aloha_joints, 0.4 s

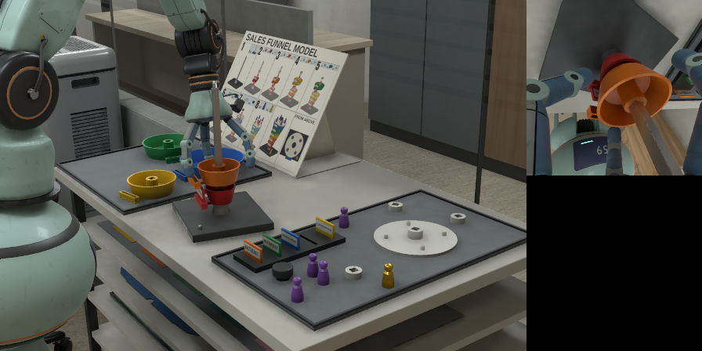R joints -19 26 118 -27 42 145, 370 66 886, -7 -30 -95, -22 -93 31, 98, tips 0 -32 147, 60 35 146, -60 35 146. Torso joints 275. Base. Camera -327 -1188 1389, 51 79 -34, 83 -55 -3
[-0.331, 0.456, 2.059, -0.472, 0.725, 2.530, 0.69, 0.000, -0.032, 0.147, 0.060, 0.035, 0.146, -0.060, 0.035, 0.146, 0.275, 0.000, 0.000, 0.000]

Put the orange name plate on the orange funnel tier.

[-0.442, 0.421, 1.951, -0.398, 0.881, 2.525, 0.57, 0.000, -0.043, 0.147, 0.042, 0.024, 0.146, -0.042, 0.024, 0.146, 0.275, 0.000, 0.000, 0.000]
